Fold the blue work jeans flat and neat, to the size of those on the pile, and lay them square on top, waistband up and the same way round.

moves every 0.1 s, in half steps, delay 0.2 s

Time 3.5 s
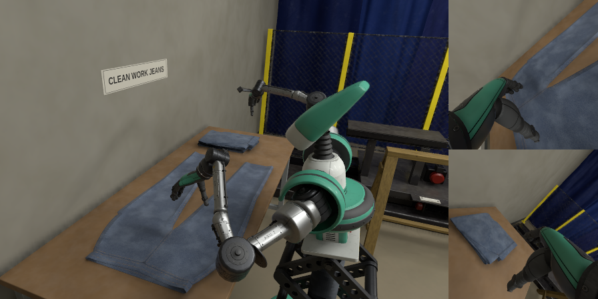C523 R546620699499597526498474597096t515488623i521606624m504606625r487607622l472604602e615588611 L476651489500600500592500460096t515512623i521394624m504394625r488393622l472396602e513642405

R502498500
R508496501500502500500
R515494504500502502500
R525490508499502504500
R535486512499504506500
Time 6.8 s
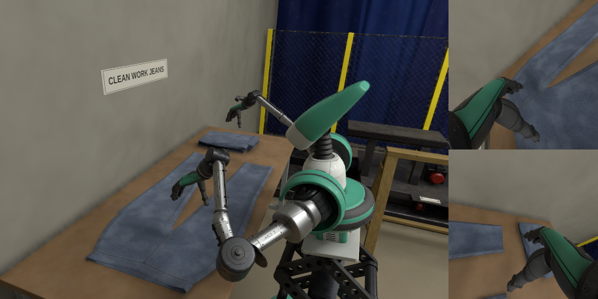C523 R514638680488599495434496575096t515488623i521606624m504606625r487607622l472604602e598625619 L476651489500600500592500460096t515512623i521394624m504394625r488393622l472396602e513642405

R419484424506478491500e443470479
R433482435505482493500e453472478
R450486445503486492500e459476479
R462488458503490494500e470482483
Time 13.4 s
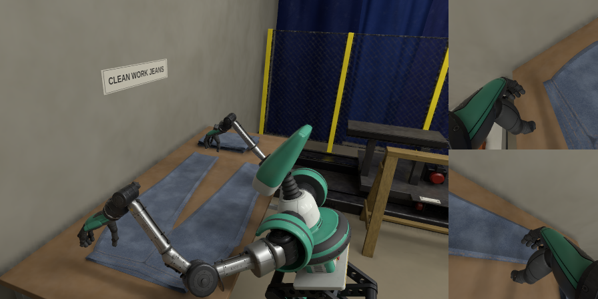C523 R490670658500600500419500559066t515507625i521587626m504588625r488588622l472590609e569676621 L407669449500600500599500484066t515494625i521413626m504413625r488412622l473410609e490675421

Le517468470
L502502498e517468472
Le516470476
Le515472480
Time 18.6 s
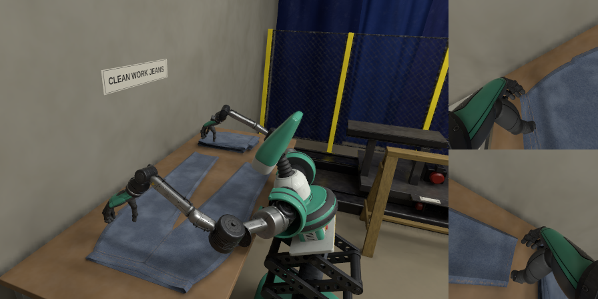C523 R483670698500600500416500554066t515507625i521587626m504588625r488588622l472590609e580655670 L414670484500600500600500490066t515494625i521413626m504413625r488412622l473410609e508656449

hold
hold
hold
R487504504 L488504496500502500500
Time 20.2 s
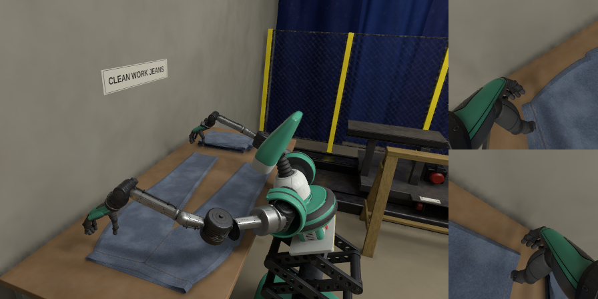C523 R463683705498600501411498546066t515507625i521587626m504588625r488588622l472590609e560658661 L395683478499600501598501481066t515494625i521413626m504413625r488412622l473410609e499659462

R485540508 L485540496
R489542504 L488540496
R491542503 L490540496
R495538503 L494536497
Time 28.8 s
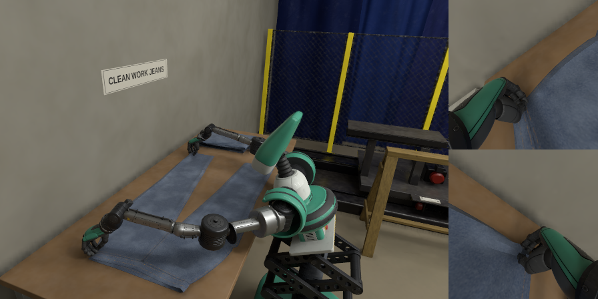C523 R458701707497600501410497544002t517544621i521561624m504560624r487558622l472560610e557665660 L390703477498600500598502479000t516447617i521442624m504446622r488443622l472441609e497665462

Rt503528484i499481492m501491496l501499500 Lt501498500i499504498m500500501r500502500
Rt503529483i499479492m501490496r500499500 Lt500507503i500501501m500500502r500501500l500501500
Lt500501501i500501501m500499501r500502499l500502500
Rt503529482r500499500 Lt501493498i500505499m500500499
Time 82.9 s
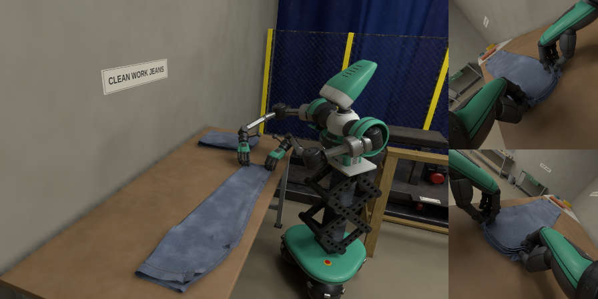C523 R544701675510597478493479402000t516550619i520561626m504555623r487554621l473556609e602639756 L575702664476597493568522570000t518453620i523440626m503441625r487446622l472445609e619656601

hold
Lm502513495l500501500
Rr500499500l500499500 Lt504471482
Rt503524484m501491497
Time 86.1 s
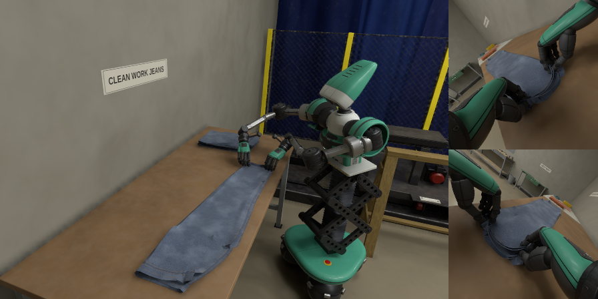C523 R544701674510597478493479402000t516551619i522560626m503554623r487551621l472553609e601638756 L575701663477597494568521570000t519452621i523439626m503444625r487449622l473447609e619656601

R497470491510500500500t504523486i497475489 L499468494507500495500t500477487i497524491m501509496e488472484
R498464489510500500500t503516492i498479492m502494498 L498464489507500493500t499484492i497520493m501507497e489470482
R498460488508500499500t502509496i497483494m501496499 L498462489507500493500t498490496i498516495m501505498e491472482
R496458487508500499500t500506498i496485495m501497499r500499500l500499500 L496460489505500493500l500501500e491470482
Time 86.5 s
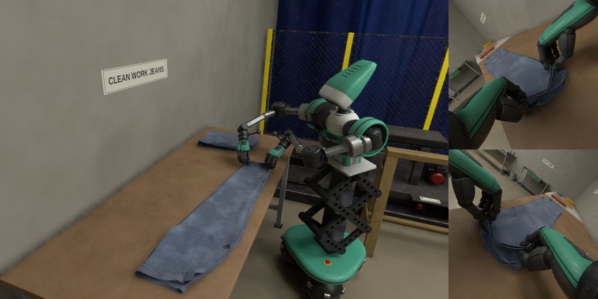C523 R543696674511598484493485401000t517551619i524560626m503553624r487551621l472553609e600635756 L575696662481598498569515571000t518453621i520439627m503444625r487449622l473447609e617651598

R496458487508500499500t500507497 L496460487505500495500r500501500e493470483
R494458485506500499500 L496458485505500495500e493470481
R495458483506500499500 L495456483e493466481
R493458481 L495458481503500496500e491460478
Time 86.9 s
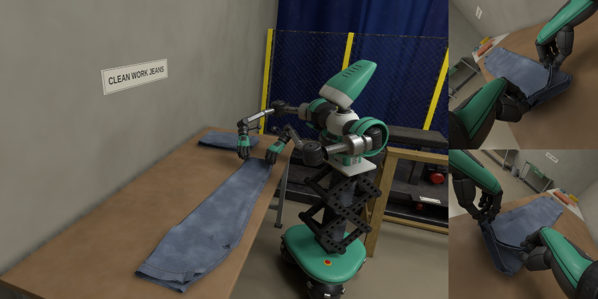C523 R542687671511599489493490401000t516550620i522560627m504553624r487550621l472552609e598632754 L574688660485599502570510571000t518454622i520439627m504444625r487450622l473448609e615645594

R491456478504500501500 L493458479503500496500e494452477
R492458476504500499500 L491458478503500496500e496450475
R492458476506500499500 L492458476503498496500e498448475
R494462477 L492462476503500496500e498450473
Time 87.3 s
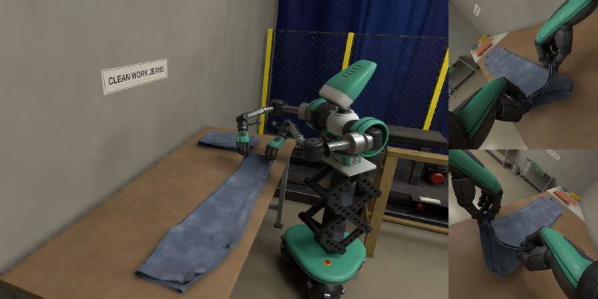C523 R540678667512599493493493400000t516550620i522560627m504553624r487550621l472552609e595629751 L573679656487599504570507571000t518454622i520440627m504444625r487450622l473448609e614636589

R492462474504500501500 L490462474503500496500e502448472
R490464474504500501500 L490464474503500496500e504450472
R490466474504500501500 L490464474503500496500e506450475
R494472477504500501500 L492472474503500496500e508454477
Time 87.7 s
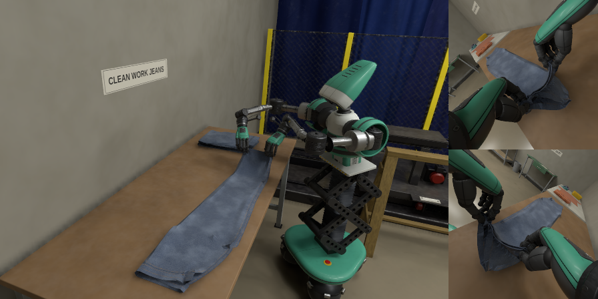C523 R539671662512599496493497400000t516550620i522560627m504553624r487550621l472552609e592626746 L571671651489599506570504572000t518454622i520440627m504444625r487450622l473448609e614626584

R494472477504500501500 L492472476503500496500t499486494i500517494m501506497e509454479
R493474481 L493476479t499488495i500515495e509462483
R495482483 L495482483502500498500e509470483
R496488489502500500500 L496488489
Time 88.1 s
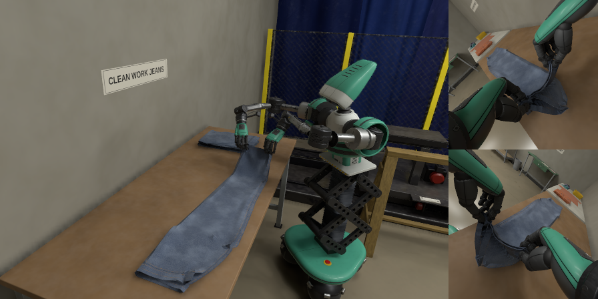C523 R537665657512599498493499400000t516550620i522560627m504553624r487550621l472552609e589624741 L569666646491599508570501571000t519454622i521440627m504444625r487450622l473448609e616617579

hold
hold
hold
hold
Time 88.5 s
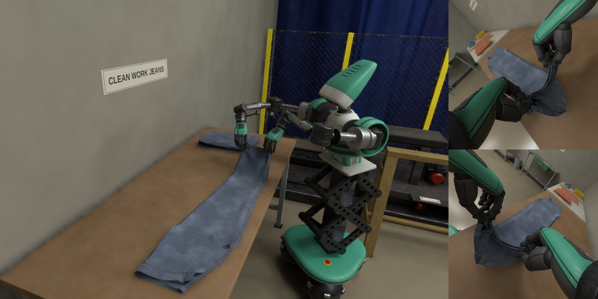C523 R537664656512599499493500400000t516550620i522560627m504553624r487550621l472552609e588623740 L568664645491599508570500571000t519454622i521440627m505444625r487450622l473448609e617615578

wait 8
B501501500
B504505500
B509512500
B515519500
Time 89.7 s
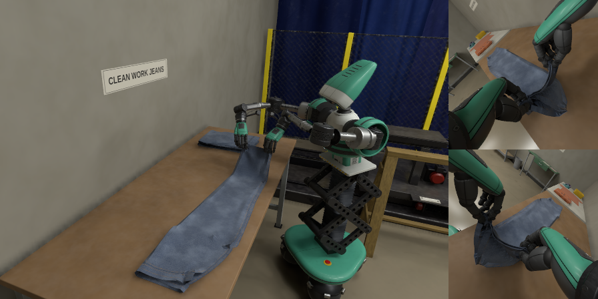C523 R536664656512599499493500400000t516550620i522560627m504553624r487550621l472552609e588623739 L568664645491599508570500571000t519454622i521440627m505444625r487450622l473448609e616615577

B520525500
B524531500
B528536500
B532541500
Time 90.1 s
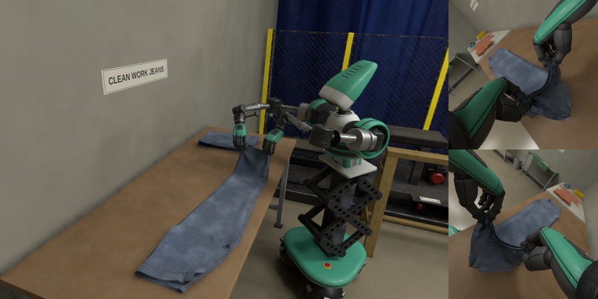C523 R532664644512599499493500400000t516550620i522560627m504553624r487550621l472552609e583623727 L564664633491599508570500571000t519454622i521440627m505444625r487450622l473448609e612615566

B535545501
B538548501
B540550500
B541551500
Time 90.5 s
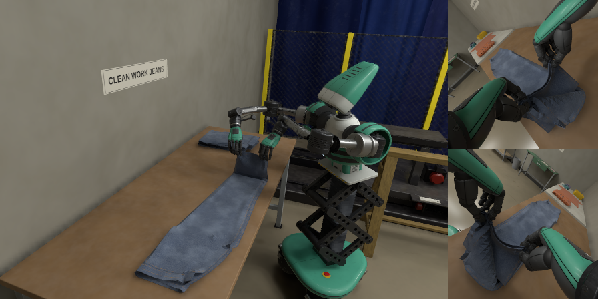C523 R525664626512599499493500400000t516550620i522560627m504553624r487550621l472552609e575623706 L557664614491599508570500572000t519454622i521440627m505444625r487450622l473448609e604615544

B540552500
B539551500
B538549500
B536546501
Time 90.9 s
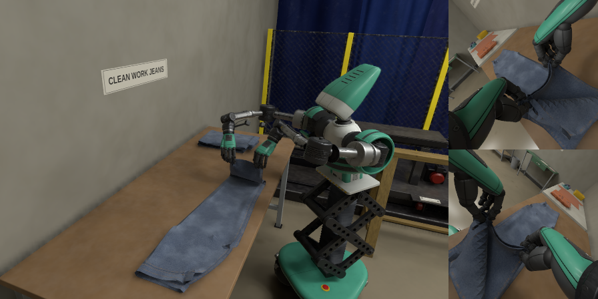C523 R516664601512599499493500400000t516550620i522560627m504553624r487550621l472552609e566623681 L547664589491599508570500572000t519454622i521440627m505444625r487450622l473448609e595615520

B533542500
B530538500
B526533500
B521527500
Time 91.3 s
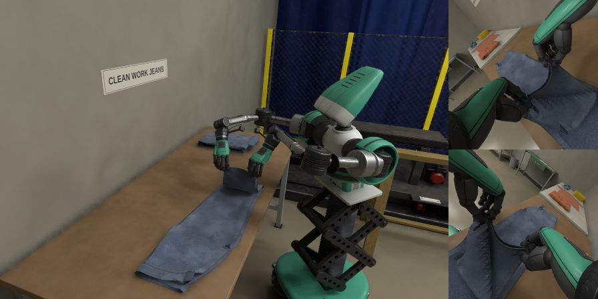C523 R507664578512599500493500400000t516550620i522560627m504553624r487550621l472552609e558623660 L539664567491599509570500572000t519454622i521440627m505444625r487450622l473448609e587615499

B516521500
B511514500
B506507500
hold
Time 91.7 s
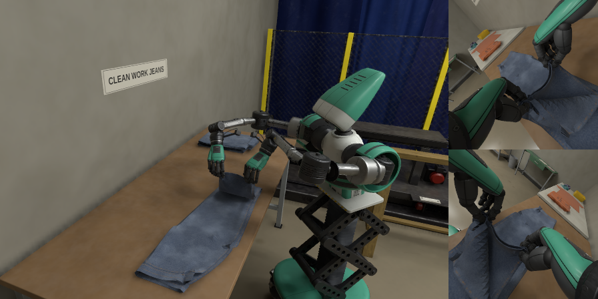C523 R503664566512599500493500400000t516550620i522560627m504553624r487550621l472552609e554623649 L535664555491599508570500572000t519454622i521440627m505444625r487450622l473448609e583615488

hold
hold
hold
hold
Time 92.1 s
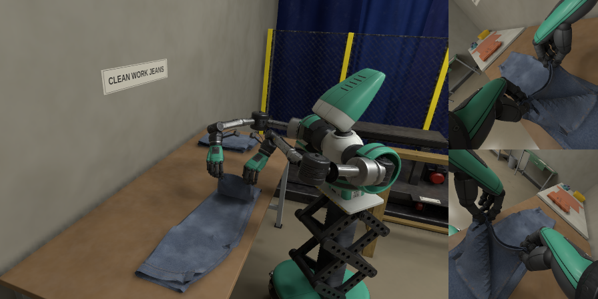C523 R502664565512599499493500400000t516550620i522560627m504553624r487550621l472552609e554623649 L534664554491599508570500572000t519454622i521440627m505444625r487450622l473448609e583615487

hold
hold
hold
hold
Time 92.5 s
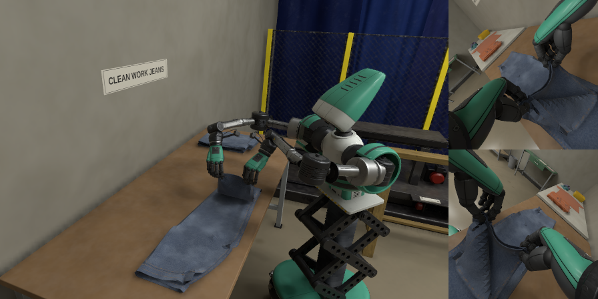C523 R502664565512599499493500400000t516550620i522560627m504553624r487550621l472552609e554623649 L534664554491599508570500572000t519454622i521440627m505444625r487450622l473448609e583615487

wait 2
R499506494 L499506494
R496512489502502500500 L496512489502498498500
R495516483504502501500 L493516483
R493518481504502501500 L491518480503498496500
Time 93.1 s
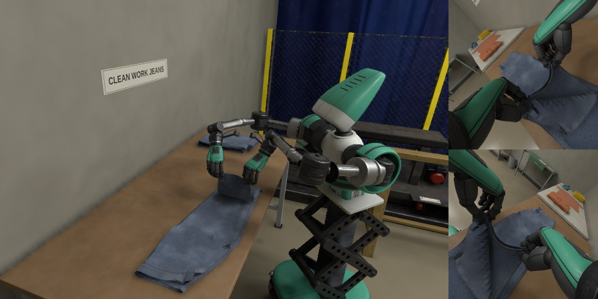C523 R502665564512599500493501400000t516550620i522560627m504553624r487550621l472552609e553624648 L534666553491599509570500572000t519454622i521440627m505444625r487450622l473448609e583615486

R491522478504502499500 L491522478505498497500
R491526478504502499500 L491524478505498497500
R491528478506502501500 L491526478505498497500
R491528478506502501500 L491528478505498497500
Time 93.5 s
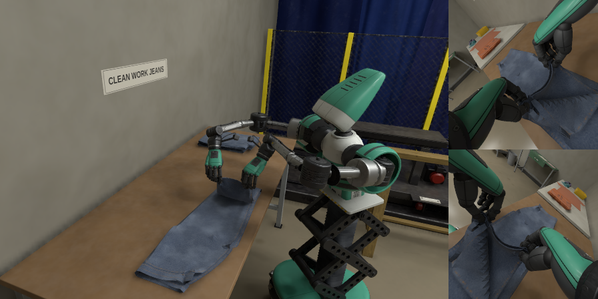C523 R500669561513599502492503400000t516550620i522560627m504553624r487550621l472552609e551625643 L532669550493599511569497573000t519454622i521440627m505444625r487450622l473448609e584618483

R491530478506502501500 L491530478505498497500
R492532476506502499500 L491532478505498497500
R493532479506502499500 L491532478505498497500
R493534481506502501500 L491534478505498497500
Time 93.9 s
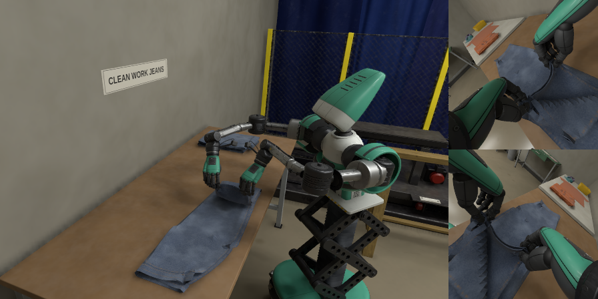C523 R499675556513599506490507401000t516550620i522560627m504553624r487550621l472552609e549626637 L530676545496599514568493573000t519454622i521440627m505444625r487450622l473448609e585622479

R493534481506502501500 L493534481505498497500e506512487
R493534481506502499500 L493534483505496495500e506512489
R493534483506504499500 L495534483505498495500e506514489
R492536485506502501500 L495534483505498495500
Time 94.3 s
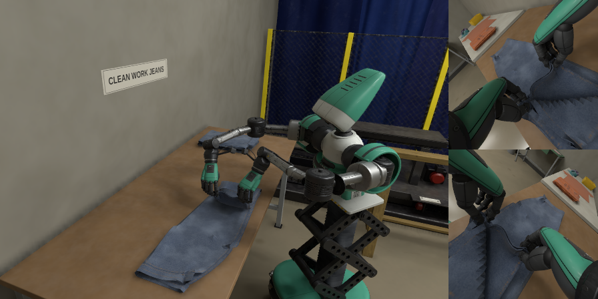C523 R497683552514598511489513401000t516550620i522560627m504553624r487550621l472552609e547628631 L528683541499598517566488574000t519454622i521440627m505444625r487450622l473448609e586625476

R494534485506502501500 L494532485505498497500
R494530487506502501500e494502473 L494530487507498497500
R496528489506502499500 L496530489505498497500
R498526489506502501500 L498526489505498497500
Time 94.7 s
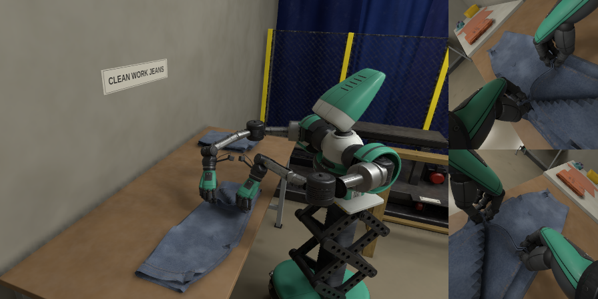C523 R496690549514598514487516402000t516550620i522560627m504553624r487550621l472552609e546630626 L527690538501598520564484575000t519454622i521440627m505444625r487450622l473448609e587629474

R497524491 L497524491
R497520493504500501500 L497520493502500498500
L499512496
R500504498 Lm500506498
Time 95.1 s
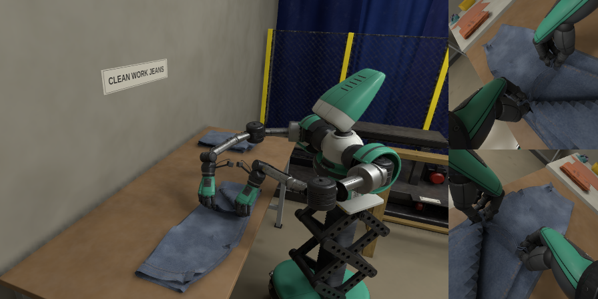C523 R495695547515597518486520403000t516550620i522560627m504553624r487550621l472552609e546632622 L527695536503597523563480575000t519454622i521440627m505444625r487450622l473448609e588632473

L502500500
hold
hold
Li499515494
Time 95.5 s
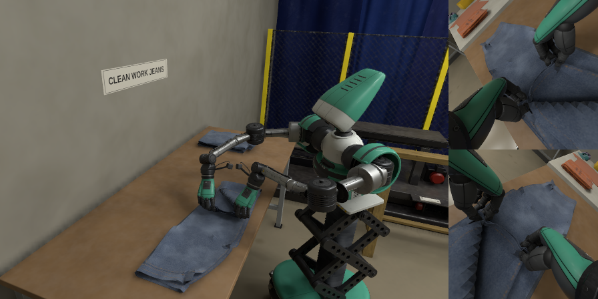C523 R495696547515597519487521403000t516550620i522560627m504553624r487550621l472552609e546632621 L527696536504597523563480575000t519455622i521440627m504444626r487450622l473448609e588632473

R500500500496500499500t501506498i498486495m501498499r500501500l500501500 L500500500498500502500t498490496i499514495m500504498r500499500l499499500
R500500498492500501500t500496501i499492497m500502500r500505500l500505500 L500502498493500505500t497499499i500508497m500500499r500494500l499495500
R500502498488502502500t499486503i499498498m500506500r500509500l500509500 L500502498491500509500t497509501i500501498m500496499r501492500l498491500
R498502498486502502500t499479504i499505499m500512501r500515500l499512500 L500502498490498511500t497517502i500495499m500491500r501489500l500487500
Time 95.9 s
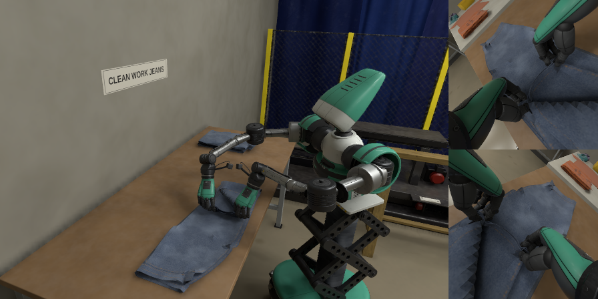C523 R494696547515598516487518403000t516550620i522561627m504553625r487551621l472553609e546633622 L526696535502598521564482575000t518455622i521440627m504444626r487448622l472446609e588632473

R498504500486500502500t499483504i499501499m500507501r500507500l500507500 L500502498488500510500t497512502i500498499m500496500r500493500l500493500
R498504498486500502500t500487502i500507500m500508501r500508500l500508500 L500504498489500508500t498513501i500493500m500493500r500491500l500492500
R500502498486500502500t500495500i500503500m500504500r500503500 L500502498489500508500t499505501i500496500m500497500l501496500e494490509
R500502498486500502500t500492500i500509500m500508500r500509500l500509500 L500502498488500510500t500508500i500491500m500491500r500490500l501491500
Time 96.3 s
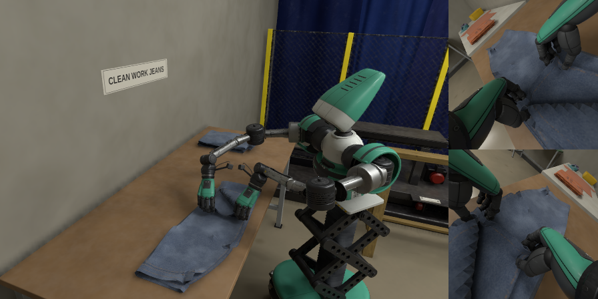C523 R494697546513599506486508401019t515530625i521563625m504563625r487563621l472565609e546635626 L526697535496599514564492576018t515470624i521437625m504437625r488437622l472435609e587632475

R497500491488500502500t500498500i500503500m500503500r500503500l500503500 L499502494491500509500t500503500i500496500m500496500r500496500l501496500
R493502481492500501500t500494500i500507500m500507500r500507500l500507500 L496502487t500507500i500493500m500493500r500493500l500492500
R490502472496500501500t500491500i500509500m500509500r500509500l500509500 L493500481498500502500t500510500i500491500m500491500r500492500l500491500
R489500466496500501500 L493500479i500492500m500492500
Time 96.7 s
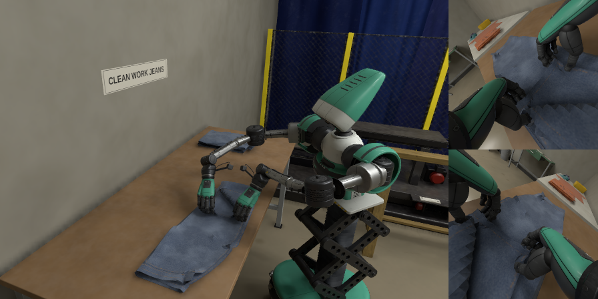C523 R493697544512599498486500401031t515524624i521570625m504570625r487570621l472572610e547637627 L526698533490599508565500576032t515476624i521429625m504429625r488429622l472427609e587630476

R489498468 L493500479t500505500
R490498472496500499500 L493498479498500502500
R492492476 L493498479
R491482480500500500500 L493500479498500502500
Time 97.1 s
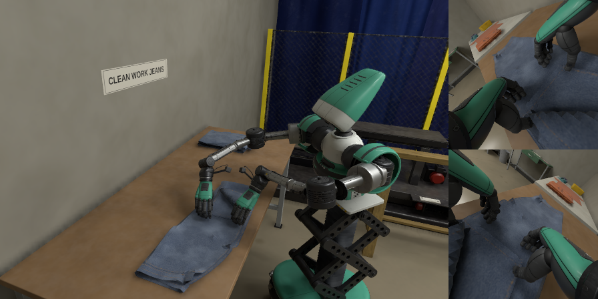C523 R491697537512599495486497401048t515516624i521578625m504578625r487579621l472580610e546639620 L524698528489599506565502576049t515485624i521422625m504422625r488422622l472419609e588630474

R495466483504500501500 L493500481
R496456487506502501500e496468485 L494498485
R501454496506504501500 L496492487t500499500
R507458507502510502500 L498482489
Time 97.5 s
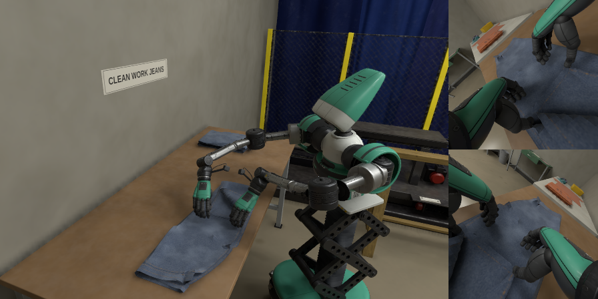C523 R490692534512599497486499401048t515516624i521578625m504578625r487579621l472580610e546635615 L523698525489599506565503576049t515485624i521422625m504421625r488422622l472419609e589630472

R517464521502514502500 L497474491502500498500
R523464534500516502500 L497466493
R530466541500516502500 L497466493502500498500e506478489
R535470546500516502500 L497468491502500498500
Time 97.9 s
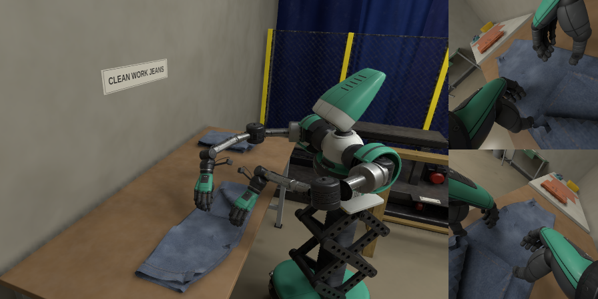C523 R492684537510599498477500403048t515516624i521578625m504578625r487579621l472580610e546630625 L522693523490599507565501576048t515484624i521422625m504421625r488422622l472419609e590628470

R537476546502516500500 L498472489
R537482546502516500500e522474568 L498474488500502498500
R536488542500518502500 L501476484
R534494540500518502500 L501476482498502500500
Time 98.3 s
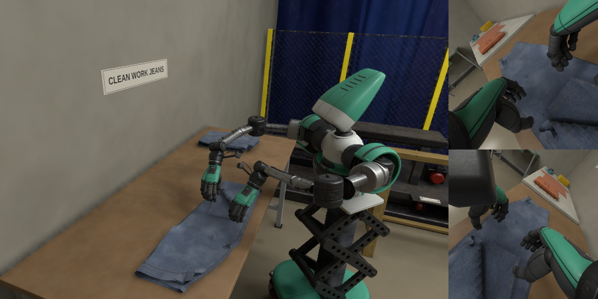C523 R499679547508600497466500406048t515516624i521578625m504578625r487579621l472580610e550625640 L521687521491599508565500576048t515484624i521422625m504421625r488422622l472419609e591625468

R535498536500518500500 L501476482498502500500
R535500534500518500500 L503478482
R535500532500518502500 L503480478500502498500
R538500530498516502500 L505480479
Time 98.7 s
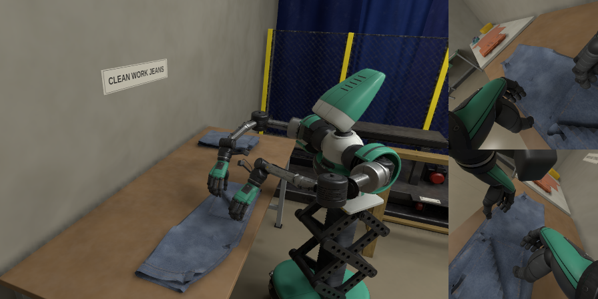C523 R506678554507600495454499411048t515515624i521578625m504578625r487579621l472580610e555623651 L521683517491599507566500575048t515484624i521422625m504421625r488422622l472419609e593623465

R538502530498516502500 L506480477500502500500
R538502528500516502500 L506480477498502500500
R536502526500518502500 L506482475
R536502526500516502500e528494531 L508484475e517486482
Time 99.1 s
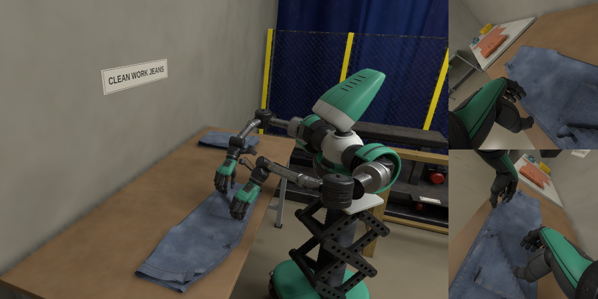C523 R515679561503600493442497418048t515515624i521578625m504578625r487579621l472580610e561623660 L523678512492599507567500574048t515484624i521422625m504421625r488422622l472419609e596621461

R536504526500516502500 L508484473500502500500
R537504524500516502500 L508484475
R537508522500516500500 L508488475500502498500
R535508520500514500500 L508488475
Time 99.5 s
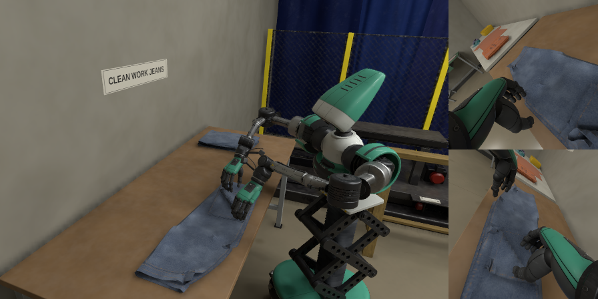C523 R521679565501600492434495425048t515515624i521578625m504578625r487579621l472580610e567623667 L524676507492599507568500573048t515484624i521422625m504421625r488422622l472419609e600619457

R534508517500512502500 L508490475498502500500
R532506517500512502500 L508490475498502500500
R532508517500512500500 L508492477
R528508515500512500500 L508492477
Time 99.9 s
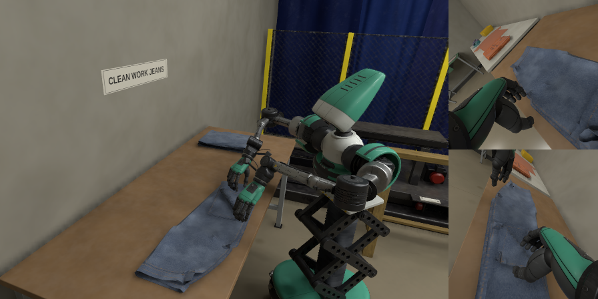C523 R528681569499600492427494432048t515515624i521578625m504578625r487579621l472580610e571624671 L526674502493600506569501573048t515484624i521422625m504421625r488422622l472419609e604618454

R526508512500510500500 L507494481500502500500
R524508512500508502500 L507494481
R519506509500506502500 L506496487
L503498492
